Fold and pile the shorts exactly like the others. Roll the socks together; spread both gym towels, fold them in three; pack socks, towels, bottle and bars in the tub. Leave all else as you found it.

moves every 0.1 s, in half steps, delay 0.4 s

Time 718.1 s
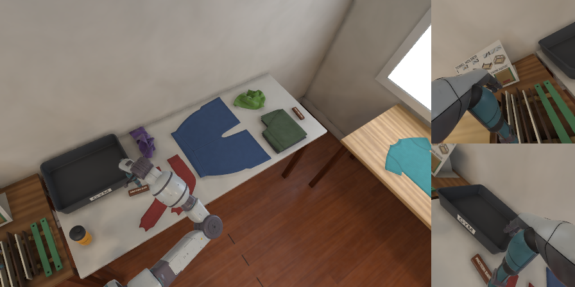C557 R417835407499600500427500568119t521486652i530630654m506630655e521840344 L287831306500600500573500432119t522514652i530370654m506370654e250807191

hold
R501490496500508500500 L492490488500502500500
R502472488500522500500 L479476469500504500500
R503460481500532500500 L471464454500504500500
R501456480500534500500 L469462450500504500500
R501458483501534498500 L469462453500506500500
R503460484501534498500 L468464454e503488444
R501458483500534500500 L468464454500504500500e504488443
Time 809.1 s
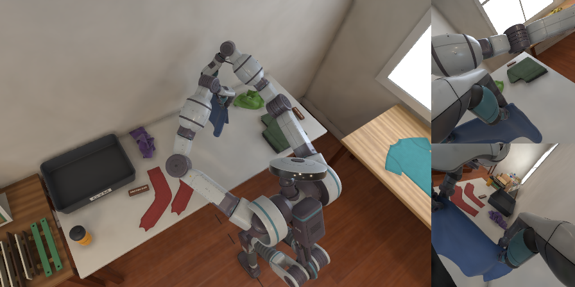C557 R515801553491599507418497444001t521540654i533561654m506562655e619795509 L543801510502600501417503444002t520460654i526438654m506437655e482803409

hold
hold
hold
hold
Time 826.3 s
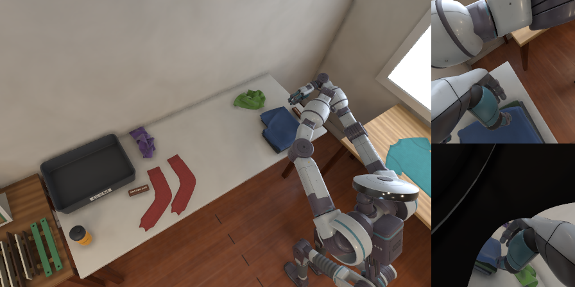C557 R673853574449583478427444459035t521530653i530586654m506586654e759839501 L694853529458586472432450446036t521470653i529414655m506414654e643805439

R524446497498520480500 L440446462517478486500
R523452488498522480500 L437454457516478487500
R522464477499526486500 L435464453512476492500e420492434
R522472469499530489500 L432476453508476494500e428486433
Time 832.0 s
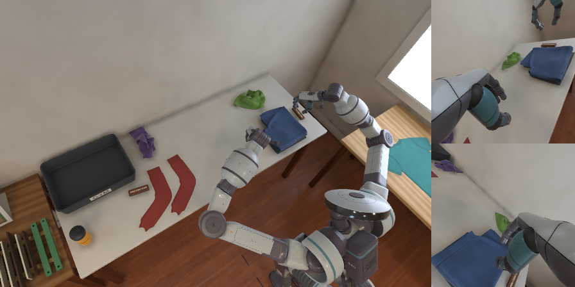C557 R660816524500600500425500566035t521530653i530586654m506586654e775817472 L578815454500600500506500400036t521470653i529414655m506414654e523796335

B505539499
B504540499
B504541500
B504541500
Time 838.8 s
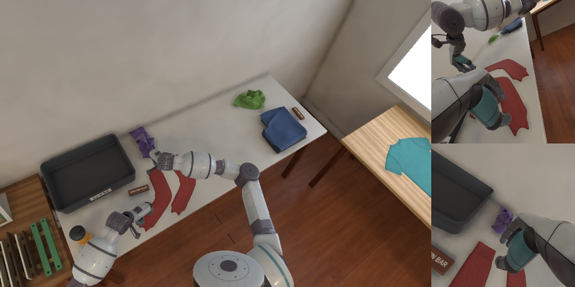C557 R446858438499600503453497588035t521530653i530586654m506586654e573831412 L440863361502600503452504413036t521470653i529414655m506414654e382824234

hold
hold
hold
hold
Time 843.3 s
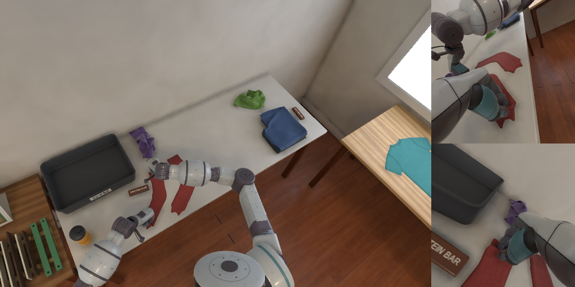C557 R440880436498600503452497588000t521546654i530565656m506563655e569842410 L441880361502600503452503412000t521454654i530435656m506436655e383830234

hold
hold
hold
hold
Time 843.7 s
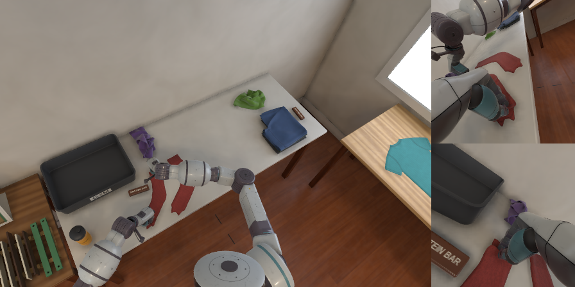C557 R440880437498600503452497588000t519547654i526563655m506561655e569842409 L442880361502600503452503412000t520453654i528436655m506439654e383830234

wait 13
R503490503 L500488503
R506472505 L502470504
R506458505t505530488 L505456504e498478506
R506454505 L504454501
R506452502e503472505 L504452501
R509458505 L509458505
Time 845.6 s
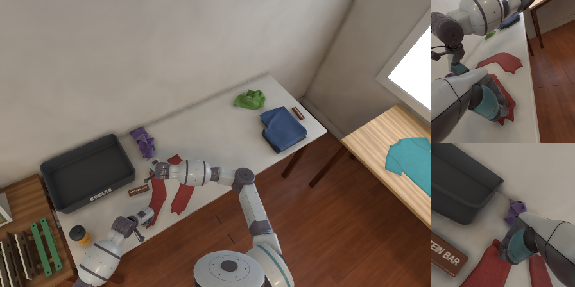C557 R440878437499600503453497588000t519547654i526562654m506561655e569842410 L442879361502600503452503412000t520453654i528436655m506439654e383830234

R518474516500498500500 L524472515
R530490526500496500500 L542490525500496500500
R538500530500494500500 L552498531500494500500
R539498528500494500500 L554496533500494500500e504496556
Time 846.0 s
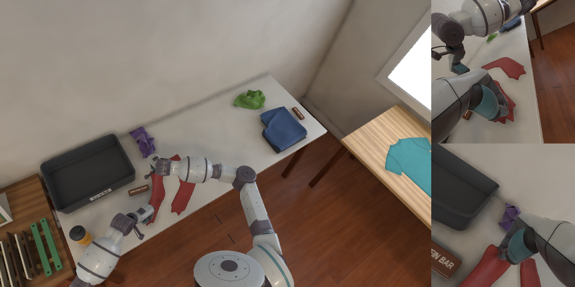C557 R441869438498600503452496588000t519547654i526562654m506561655e570838411 L443869362502600503452504412000t520453654i528436655m506439654e382826235

R538496527500494500500 L552496531500496500500e506494558
R536494528 L551496530502496501500e507496556
R538498530497496500500 L551498530502494501500e509498555
R538498530497494500500 L552498531500494500500e509500555
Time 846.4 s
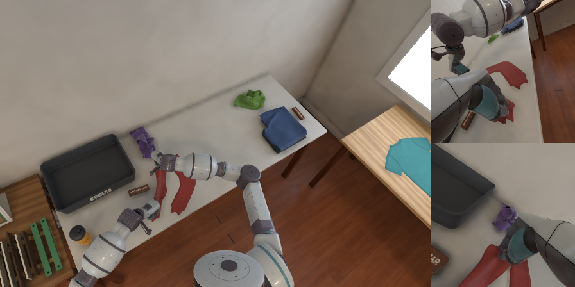C557 R448866443498600503450496586000t519547654i526562654m506561655e575836412 L452866367502600503454503411000t520453654i528436655m506439654e383825243

R538496530500494500500 L552496531500496500500e510500556
R536498528500494500500 L553496530500496500500e513500559
R538496530500494500500 L552496531500494500500e516498561
R539496528500496500500 L552496531501494498500e516498556
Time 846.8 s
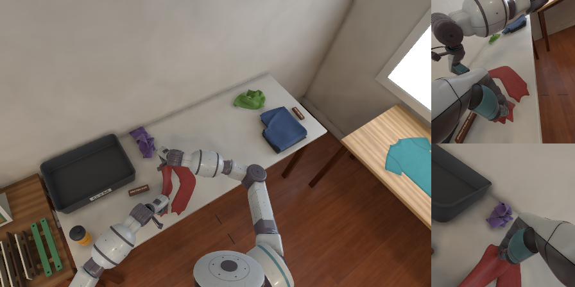C557 R456865449498600502447497584000t519547654i526562654m506561655e583836413 L462866374501600503458503410000t520453654i528436655m506439654e384824255

R539498528500496500500 L552496531503496500500
R536500526500494500500 L549498529502496501500
R527510518 L537510521
R516522506 L524522515
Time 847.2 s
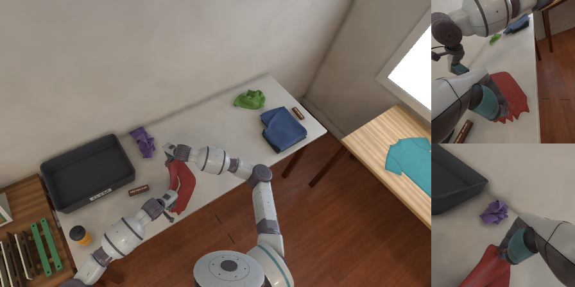C557 R464865455498600503443497582000t519547654i526562654m506561655e591835413 L473865381501600502461503408000t520453654i528436655m506439654e387824268

R510528501e518508497 L517528511
R511526499e518508497 L514528512
R511526499e515508497 L514528512
R511528499 L515526510
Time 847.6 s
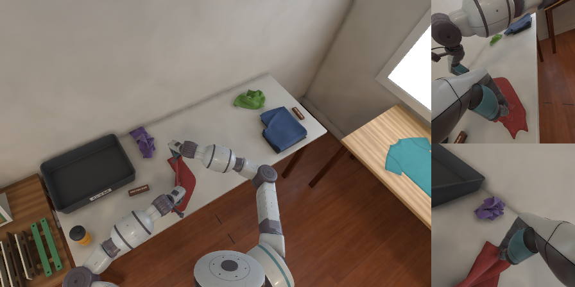C557 R470866460498600502441497580000t519547654i526562654m506561655e598835412 L483866386501600503463503407000t520453654i528436655m506439654e391824279

R505524497 L506522505
R498518493 L496518502
R492514491 L491516498
R492514491 L490516497
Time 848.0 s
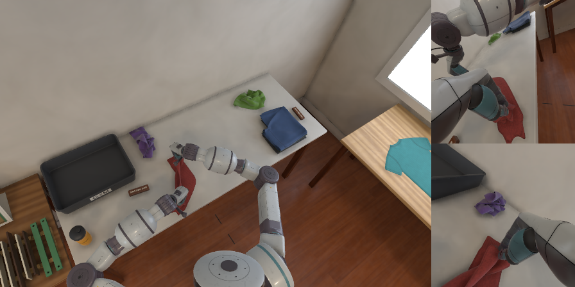C557 R473872460498600503441497580000t519547654i526562654m506561655e601837412 L486872389501600503463503407000t520453654i528436655m506439654e392828283

R494516492 L491518498e495504488
R494516492 L493516499e497502492
L496510499
hold
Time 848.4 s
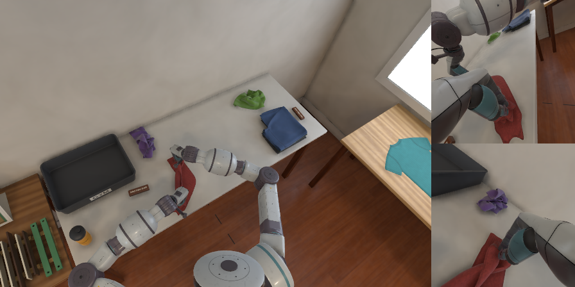C557 R472876458498600502441497580000t519547654i526562654m506561655e602839412 L485876389501600503463503407000t520453654i528436655m506439654e393831283

hold
hold
hold
hold
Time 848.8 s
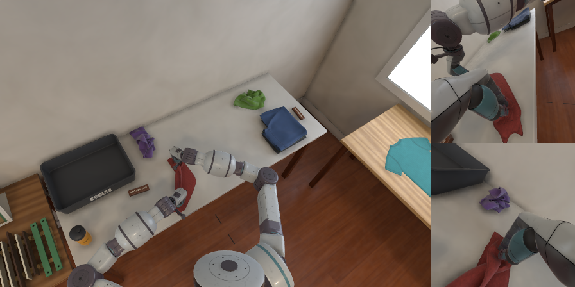C557 R471878457498600503441497580000t519547654i526562654m506561655e601841411 L484878389501600503463503407000t520453654i528436655m506439654e392831282

R498478499 L500476500
R498456499 L498454499
R498442499 L498442499
R498444499e495472506 L498444499e499466502
R497446497e493470505 L497444500e497464503
R498448499e493472505 L497446500e499468502
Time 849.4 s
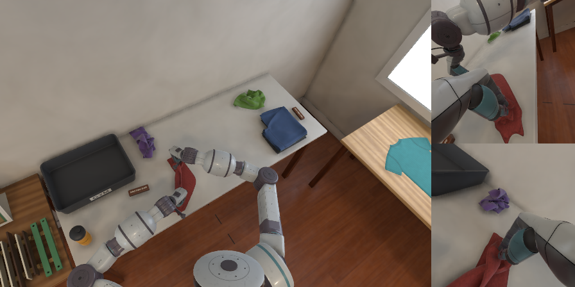C557 R471875457498600502441497580000t519547654i526562654m506561655e601840411 L484875389501600503463503407000t520453654i528436655m506439654e392831282

R504450501 L503452500e502474507
R510454503 L512454502e502474510
R513458503 L515456505
R513458503 L515456505
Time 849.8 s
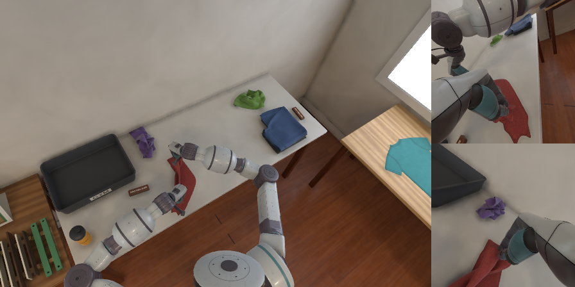C557 R471863456498600503441497580000t519547654i526562654m506561655e600835412 L483863388501600503463503407000t520453654i528436655m506439654e392824282

R512456505 L513458503
R513458503 L514460502
R523474504 L523472504
R536488504 L535488506
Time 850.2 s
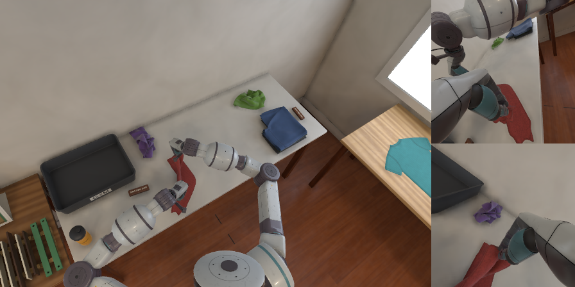C557 R473854457498600503441497580000t519547654i526562654m506561655e600830413 L485853389501600503463503407000t520453654i528436655m506439654e392818284

R543496508 L542498507e513488527
R542496507 L543498505
R540496505 L540496505
R537498503 L537496506
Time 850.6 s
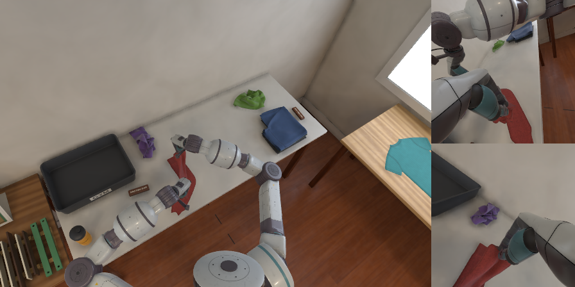C557 R477847457498600503441497580000t519547654i526562654m506561655e602827413 L489846389501600503463503407000t520453654i528436655m506439654e394814288

R524498502 L523496504
hold
hold
L496500499501500498500
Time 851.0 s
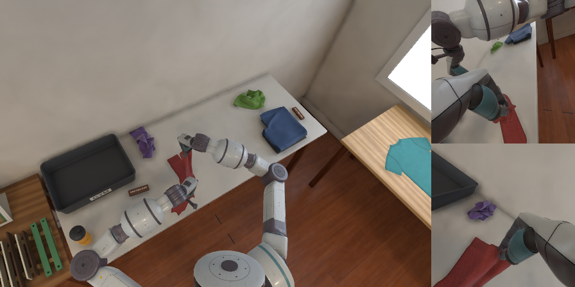C557 R486846459498600503441497580000t519547654i526562654m506561655e609827412 L498846391501600503463503407000t520453654i528436655m506439654e398812295

L500500500
hold
hold
R502500501
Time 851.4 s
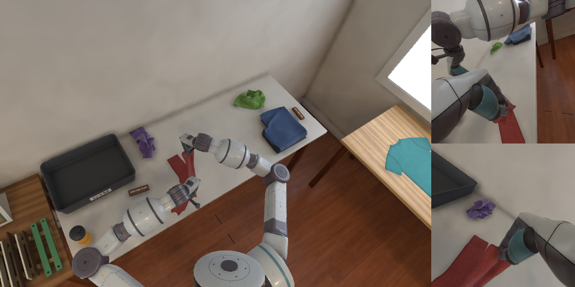C557 R488845459498600503441497580000t519547654i526562654m506561655e612827412 L500845391501600503463503407000t520453654i528436655m506439654e399812297

R502500501 L501500498
hold
hold
hold
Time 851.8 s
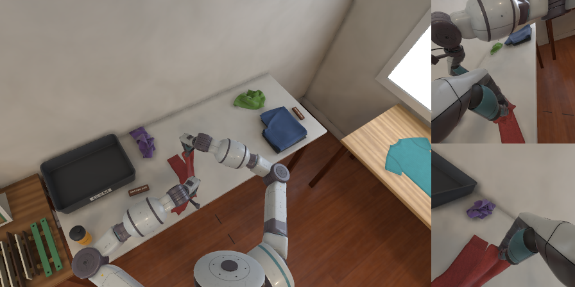C557 R488845459498600503441497580000t519547654i526562654m506561655e612827412 L500846391501600503463504407000t520453654i528436655m506439654e399812297

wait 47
R503520500e508500499 L504520501
R506542500 L506542502
R507552501 L506554502e502526504
R506550502 L506550502e502522501
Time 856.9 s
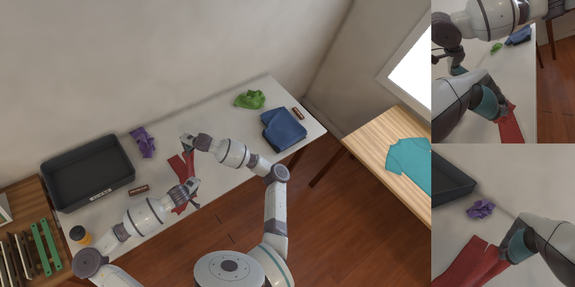C557 R488845459498600503441497580000t519547654i526562654m506561655e612827412 L501846391501600503463504407000t520453654i528436655m506440654e399812297

R506550502 L506552500e502526501
R506548500 L506548500
R497538497 L496540499
R486526498 L486526498
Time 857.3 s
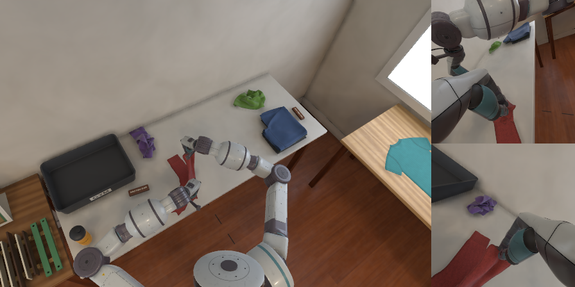C557 R489854459498600502441497580000t519547654i526562654m506561655e615829411 L502854391501600503463503407000t520453654i528436655m506440654e399816298

R480520499 L479518497
R480520496 L480518496
R480518496 L481520497
R481520497 L481520497
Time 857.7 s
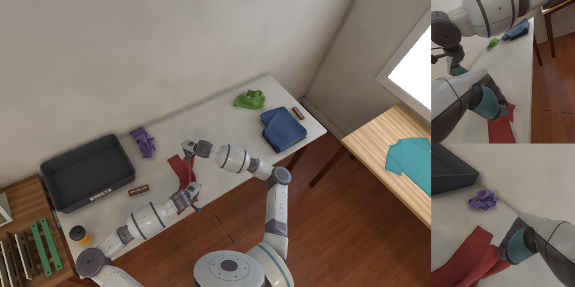C557 R489863459498600502441497580000t519547654i526562654m506561655e616834410 L502863391501600503463504407000t520453654i528436655m506440654e399822297

R480520499 L479520497
R479520497 L477520496
R477518496 L477520496
R477520496 L477520496e491502479
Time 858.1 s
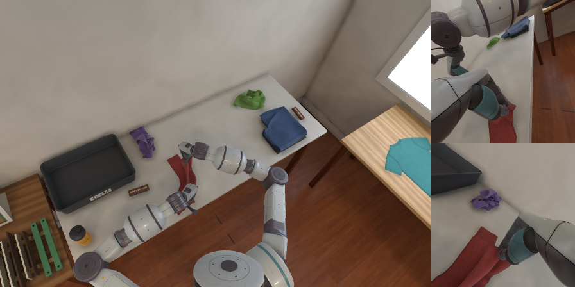C557 R485867459498600502441497580000t519547654i526562654m506561655e613836411 L497867391502600503463504407000t520453654i528436655m506440654e397825294

R477520496 L476520498
R477518496502500501500 L479518497
R480518496 L481516497
R483514499 L481512497
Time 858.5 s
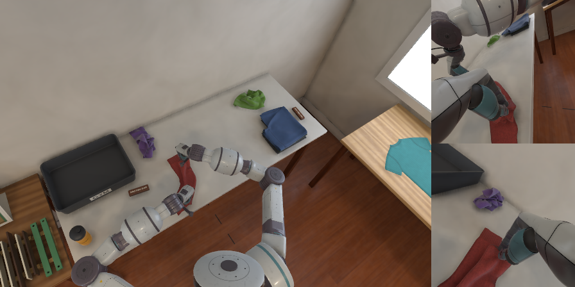C557 R481870458498600502441497580000t519547654i526562654m506561655e609838411 L493871390502600503463504407000t520453654i528436655m506440654e395827290

R486512498 L484512497
R484512497 L486512498
R484512497e487498502 L486512498
R486510498 L484512497
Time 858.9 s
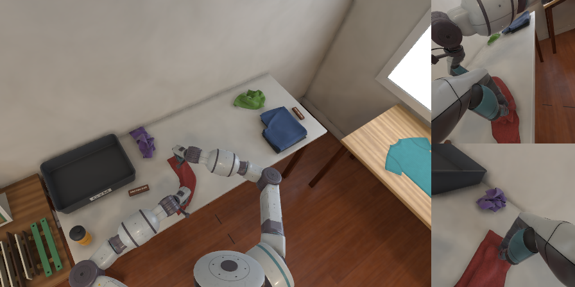C557 R475875457498600503441496580000t519547654i526562654m506561655e605840411 L488875389502600504463504407000t520453654i528436655m506440654e394828286

R491504498
L497502500
hold
R502502501
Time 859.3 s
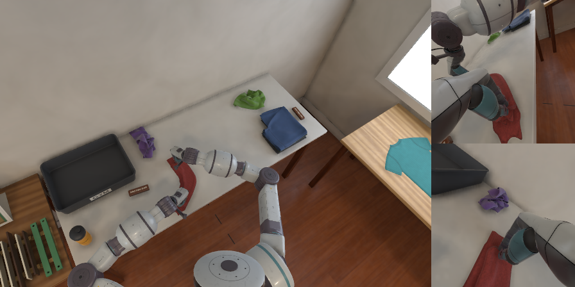C557 R472877457498600503441496580000t519547654i526562654m506561655e602841411 L485878389502600503463504407000t520453654i528436655m506440654e392830283

hold
hold
L498500499
hold
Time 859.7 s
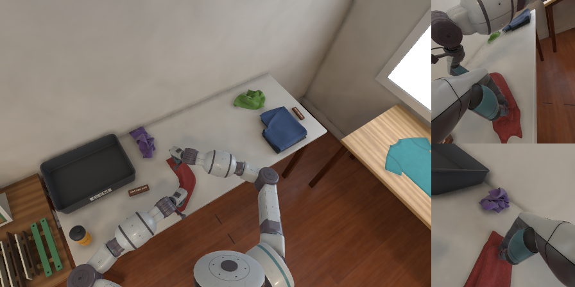C557 R472878457498600503441496580000t519547654i526562654m506561655e601841411 L484878389502600504463504407000t520453654i528436655m506440654e392830282

R497500500
hold
R500500500
hold
R500500500
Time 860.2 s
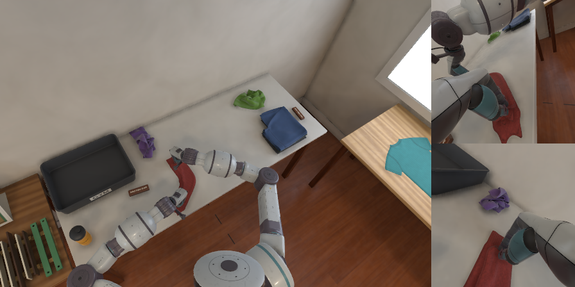C557 R472878457498600503441496580000t519547654i526562654m506561655e602841411 L484878389502600504463504407000t520453654i528436655m506440654e392830281

R494502498 L496500499
R487502497 L493500499
R481502494 L491500498
R481500494 L493502496
R487500497 L494502498
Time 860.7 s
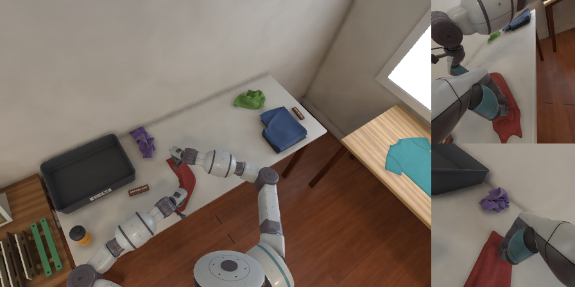C557 R471878457498600503441496580000t519547654i526562654m506561655e601841411 L484878389502600504463504407000t520453654i528436655m506440654e392830281

hold
hold
hold
R499504502t505528489i503483493m500492495 L498502496t504472489i501519492m500506497
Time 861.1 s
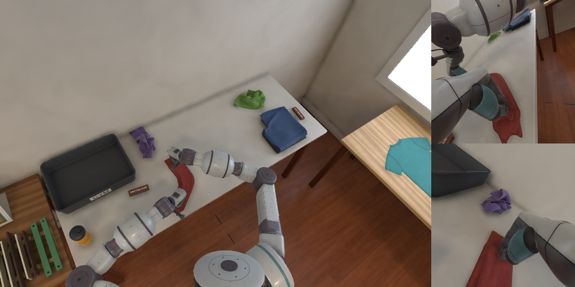C557 R468878456498600503441496580000t519547654i526562654m506561655e598841411 L483878388502600504463504407000t520453654i528436655m506440654e391830280

R496506505t504515494i503494497m500502498 L498504493t503485494i502503499m500496499
R495506506t502494499i502516502m500516501 L497504495t502506498i502487501m500484501
R496504505t502482500i500525501m500521502 L497504495t501519500i501479501m500478502
R498504506t502479501i500523500m500516500 L498504493t500522501i500481500m500484501
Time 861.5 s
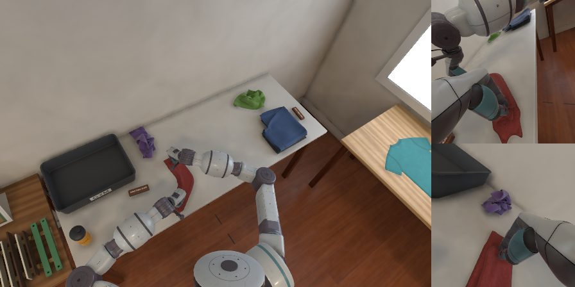C557 R468878456498600503441496580000t519547654i526562654m506561655e598841411 L482878388502600504463504407000t520453654i528436655m506440654e391831280

R498502506t501482500m500512499 L498502493t500514501i500486499m500488500
R496500505t500488499i500505499 L500500494t500504500i500496498
R495500506i500501500m500504500 L500500494
R495500506 L497500495
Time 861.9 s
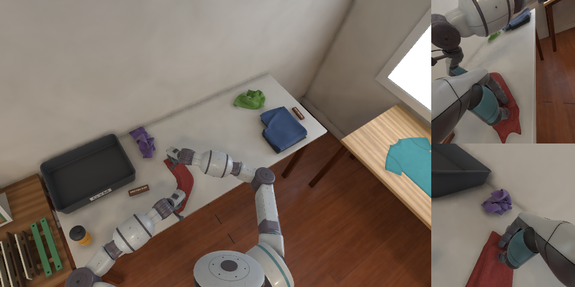C557 R467879457498600503441496580021t521537653i529579655m506579656e597842411 L481879387501600504463504407021t522463653i530421656m506422655e391831278

R496500505t500499500 L497500495
R498500506t500502500 L498500493
R498500506t500504501 L498500493
R498500506t500505501 L497500495
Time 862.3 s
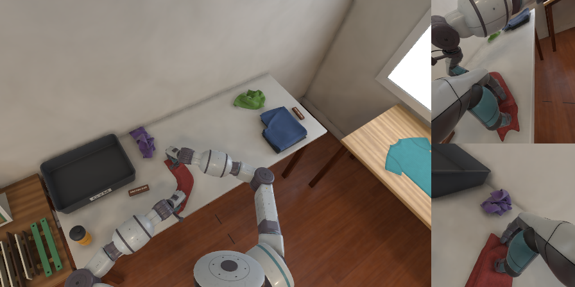C557 R466879458498600503441496580044t521523652i529587655m506587654e596842411 L481879385501600504463504407037t521471653i530413654m506414654e390831277

Rt500505501
Rt500504500
Rt500503500
Rt500503500
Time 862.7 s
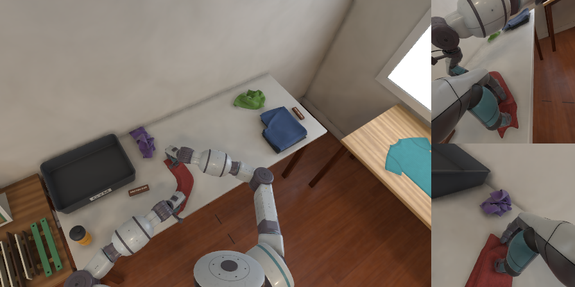C557 R465879459498600503441496580042t521525653i529587655m506587654e595842411 L481879384501600504463504407037t521471653i530413654m506413654e390831276

hold
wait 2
R503486503t500498500i500502500m500502500 L498500499503500500500t500502500i500498500m500498500
R505470504t500494499i500505500m500506500 L497498497504500498500t500505500i500494500m500494500
R506460505t500492500i500506500m500506500 L497496495504500498500t500507500i500493500m500493500
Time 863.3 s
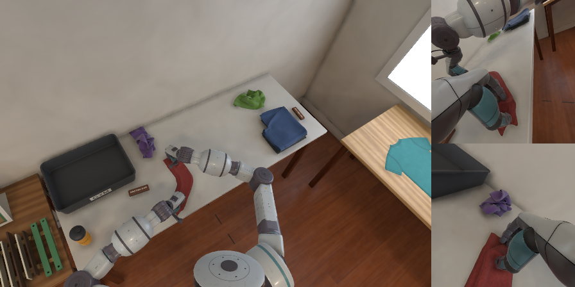C557 R465879459498600503441496580037t522530654i529587655m506587654e594842412 L481879384502600504463504407037t521471653i530413654m506413654e390831275

R506460502t500495500e500474506 L497496495505500497500
R507460504 L498496496507500498500e493498484
R510462506 L495498496507500498500
R536462513498492499500 L497498497
R566462522498486499500
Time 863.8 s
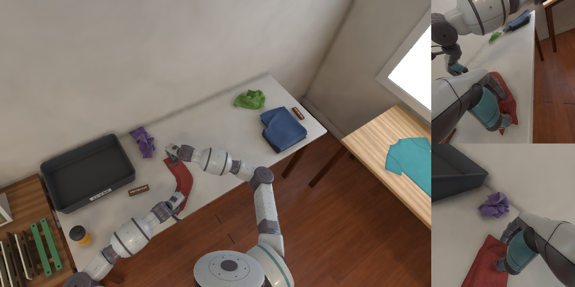C557 R466874460498600503441496580046t522525653i529592655m506592654e595840412 L480879383502600506463506407047t521475653i530408654m506408654e389832274

R583462529498484499500
R584464527498482499500e569480493
R581464525498482499500e565478492
R579462525497482500500e560478491
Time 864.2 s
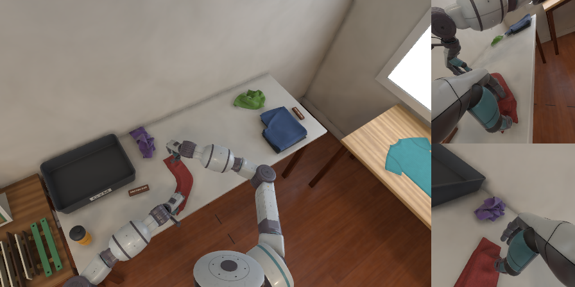C557 R469866461498600503439497579050t521523653i529594655m506593654e598835413 L479878383504599510463511408051t521478653i530406654m506406654e388832270

R580462526497482500500
R582462528498482499500
R583464526497484497500 L501500498
R580464526497484497500
